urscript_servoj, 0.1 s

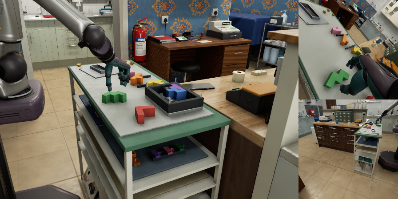R joints 33 10 6 119 50 42 -96, 442 -82 940, 0 0 -100, 84 54 0, 61, tips 15 9 124, 24 85 126, 6 85 125, -10 40 66, -21 39 59. Torso joints 609. Base. Camera 236 -1030 1294, 32 86 -40, 94 -34 2
servoj([0.5832, 0.1770, 0.1047, 2.0807, 0.8646, 0.7315, -1.6801])
rq_move(94)
set_thumb([0.015, 0.009, 0.124])
set_index([0.024, 0.085, 0.126])
set_middle([0.006, 0.085, 0.125])
set_ring([-0.010, 0.040, 0.066])
set_little([-0.021, 0.039, 0.059])
set_torso([0.609])
set_base([0.000, 0.000, 0.0000])

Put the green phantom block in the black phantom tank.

servoj([0.5874, 0.1963, 0.1076, 2.0891, 0.8821, 0.7204, -1.7112])
rq_move(93)
set_index([0.023, 0.084, 0.126])
set_base([0.000, 0.000, -0.0001])
